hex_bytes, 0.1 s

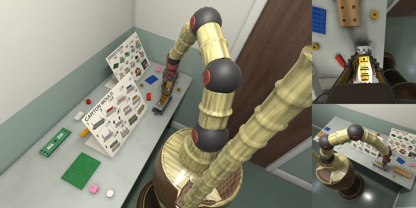R 177 899 905, 1 100 -1, 90 -1 -44, 35. Base. Camera 993, 8 75 65, 99 -11 0

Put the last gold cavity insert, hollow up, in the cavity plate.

8017F981B800800800FE6800800800
